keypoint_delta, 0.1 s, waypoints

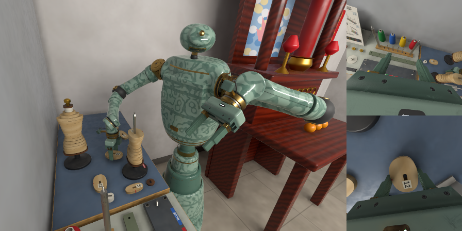R -292 656 832, 0 100 0, 5 0 100, 66. L 88 247 405, -66 65 -39, -52 -1 86, 67. Base. Camera 1485, 3 42 91, 100 -8 0

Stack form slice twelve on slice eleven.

R500477498520500506479500494 L499500500500500500501500500 B500500500
